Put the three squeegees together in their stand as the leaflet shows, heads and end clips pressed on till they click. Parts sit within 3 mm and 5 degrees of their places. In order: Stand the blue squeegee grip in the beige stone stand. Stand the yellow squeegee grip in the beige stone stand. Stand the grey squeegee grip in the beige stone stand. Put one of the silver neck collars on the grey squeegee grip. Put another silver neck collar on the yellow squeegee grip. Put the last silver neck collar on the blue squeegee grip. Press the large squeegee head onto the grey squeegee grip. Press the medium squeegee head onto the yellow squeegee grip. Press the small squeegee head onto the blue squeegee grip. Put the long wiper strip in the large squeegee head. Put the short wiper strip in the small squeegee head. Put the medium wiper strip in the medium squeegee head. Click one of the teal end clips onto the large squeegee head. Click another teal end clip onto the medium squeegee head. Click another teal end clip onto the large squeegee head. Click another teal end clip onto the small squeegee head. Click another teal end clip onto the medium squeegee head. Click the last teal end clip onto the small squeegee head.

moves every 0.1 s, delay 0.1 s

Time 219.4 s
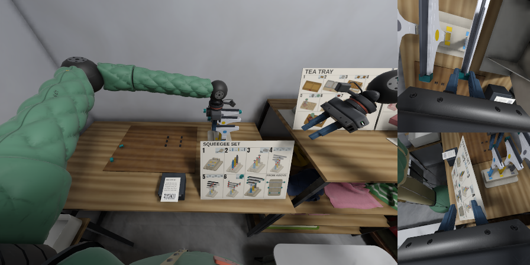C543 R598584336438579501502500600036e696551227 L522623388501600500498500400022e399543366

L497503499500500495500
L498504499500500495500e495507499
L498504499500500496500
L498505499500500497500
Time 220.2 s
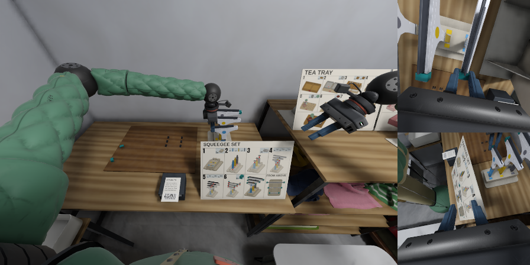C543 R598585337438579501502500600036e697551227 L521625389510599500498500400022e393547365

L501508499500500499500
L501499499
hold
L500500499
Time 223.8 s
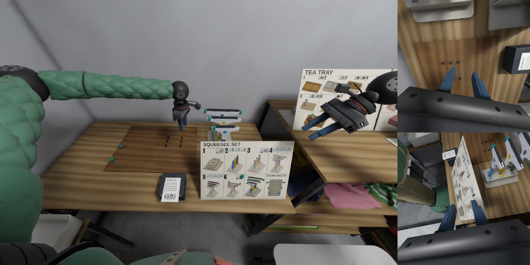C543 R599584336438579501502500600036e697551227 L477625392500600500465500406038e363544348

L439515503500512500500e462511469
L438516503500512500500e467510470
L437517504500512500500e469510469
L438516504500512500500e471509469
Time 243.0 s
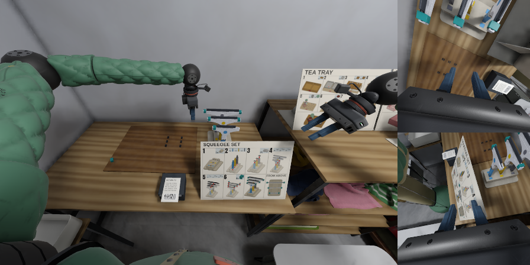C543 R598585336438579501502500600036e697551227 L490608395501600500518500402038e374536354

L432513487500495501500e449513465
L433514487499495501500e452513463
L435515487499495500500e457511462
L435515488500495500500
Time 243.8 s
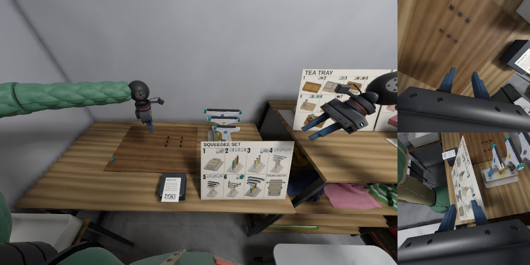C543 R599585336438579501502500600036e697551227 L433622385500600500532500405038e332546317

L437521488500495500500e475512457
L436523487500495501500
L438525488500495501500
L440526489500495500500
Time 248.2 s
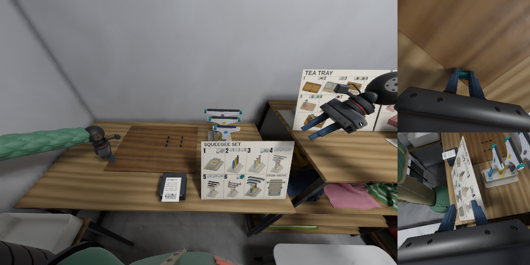C543 R599585337438579501502500600036e698551228 L368673373500600500549500413023e311560275

hold
L500496499
L501492499
L506485500500501500500
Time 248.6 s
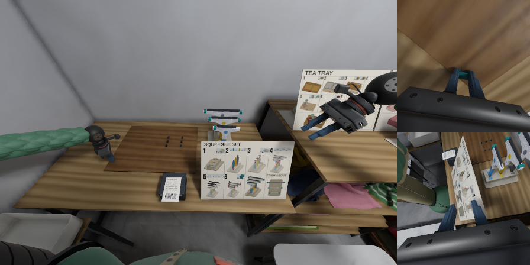C543 R599585337438579501502500600036e698551228 L368672373500600500549500413022e311560275

L514478500
L526472501500502500500
L539467502500504500500
L549466504500505501500
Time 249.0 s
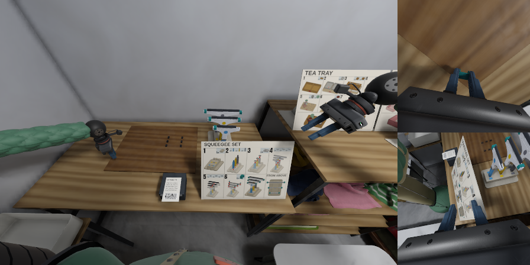C543 R599585337438579501502500600036e698551228 L376663374500600500547500412022e311559275

L556467504500505501500
L560470504499505500500e514492542
L561471504499505499500e518490545
L559472504500505500500e520489545
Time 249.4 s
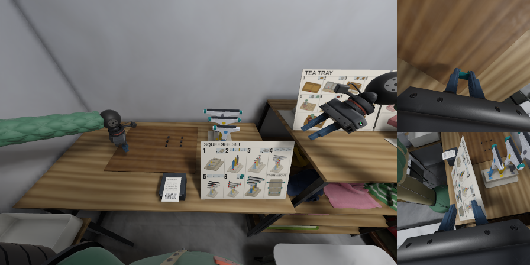C543 R599585337438579501502500600036e697551228 L400650375499600500541500409022e315557287

L561473504500505500500
L560474504500505500500
L561473505500505500500
L560475504500505500500e534487551
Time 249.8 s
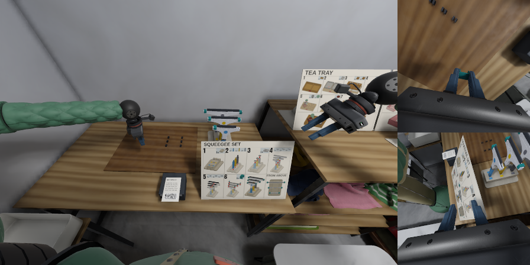C543 R599585337438579501502500600036e697551227 L426638377498600500534501406022e324553306

L561475504500505500500
L561475504500505500500
L560477504500505500500e543489548
L561477504500505499500e548486547
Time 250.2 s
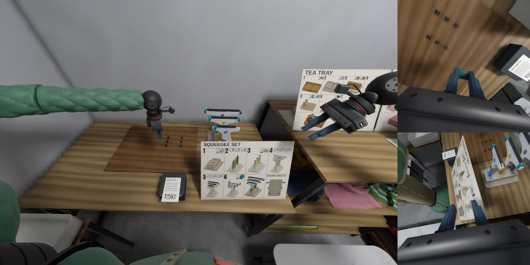C543 R599585337438579501502500600036e697551227 L449629379498600500528501404022e338547326

L561478504500505500500
L562478504500505500500
L561478504500505500500e554490540
L562480504500505499500e556489537
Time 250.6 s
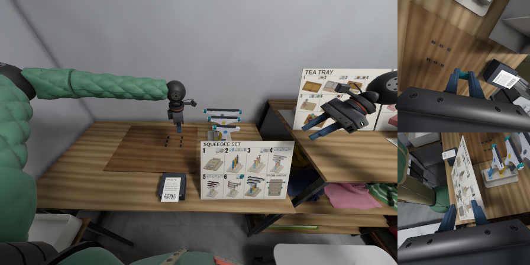C543 R599584336438579501502500600036e697551227 L479619381497600500519500402022e358541344

L561481504500505499500e556491533
L561482504500505500500e559493531
L562482504500505500500e563494529
L563485505501505500500e564495526
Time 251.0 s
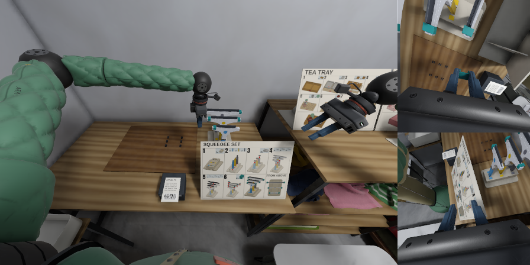C543 R598585336438579501502500600036e697551227 L506611383497600499512500401022e381536358

L562488505501505500500e563498522
L563491504500505500500e564499519
L562497504500505499500e564503516
L558504504500505499500
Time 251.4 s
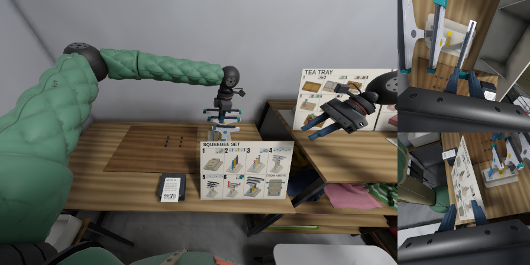C543 R598585336438579501502500600036e696551227 L533607386496600499504500400022e407533367

L549513504501504500500
L535519502501503500500
L523522501
L511517501501502499500e519514503
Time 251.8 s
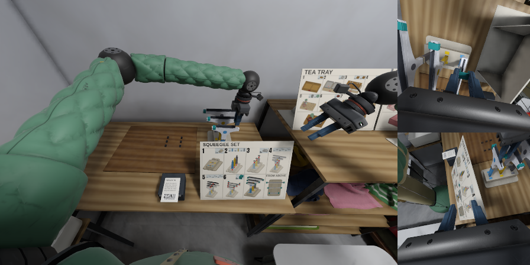C543 R598585336438579501502500600036e695551227 L552614387496600500499500400022e428538371

L503511500e512509502
L499504499e508506501
hold
L499499499
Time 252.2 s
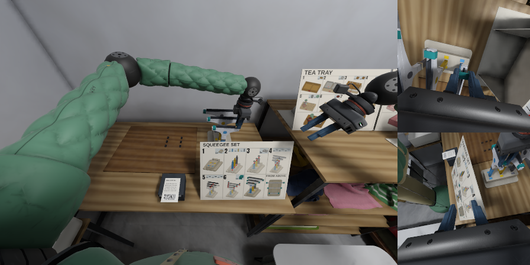C543 R598585336438579501502500600036e696551227 L555619387496600501497500400022e432540372

hold
hold
hold
hold
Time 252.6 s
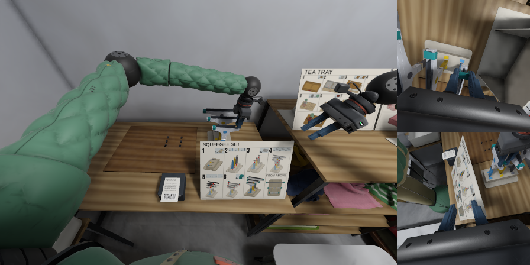C543 R598585336438579501502500600036e696551227 L555618388496600501497500400022e432540372

L497499498
hold
hold
hold
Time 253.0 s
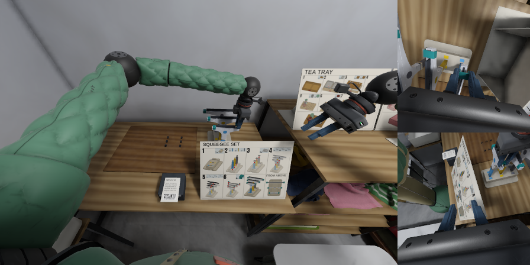C543 R598585336438579501502500600036e696551227 L554619387496600501497500400022e432540372

hold
hold
hold
hold
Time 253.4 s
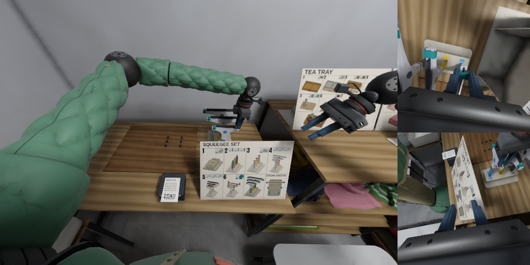C543 R598585336438579501502500600036e696551227 L554619387496600501497500400022e432540372

hold
hold
L500501500
L501503500
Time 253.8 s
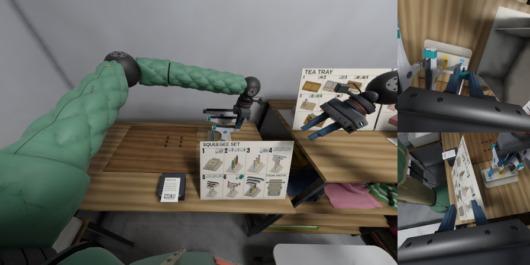C543 R598585336438579501502500600036e696551227 L554619387496600501497500400022e432540372

L501504499
L500504499
L499504499
L499504499
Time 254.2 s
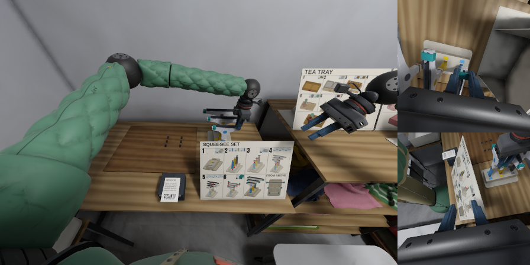C543 R598585336438579501502500600036e696551227 L555621388496600500497500400022e433542372

L499504498
L499504498499500501500
L500504499499500502500
L501504499500500503500
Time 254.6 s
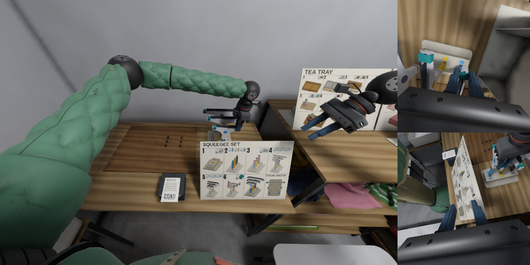C543 R598585336438579501502500600036e696551227 L555623387495600500498500400022e433543372

L501505499501500504500
L499505499501500504500
L498506499500500503500
L498506499
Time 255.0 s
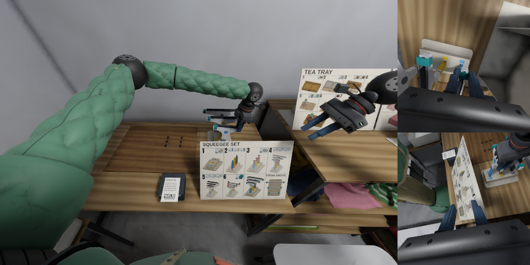C543 R598585336438579501502500600036e696551227 L556624388490600501497500400022e437543373

L497507500500500501500
L497507500500500501500
L497508499
L497499499
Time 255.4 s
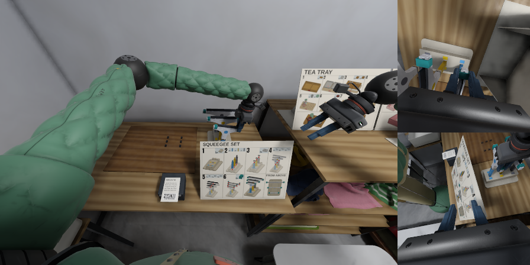C543 R598585336438579501502500600036e696551228 L556625388489599500497500400022e438543373

hold
hold
hold
hold
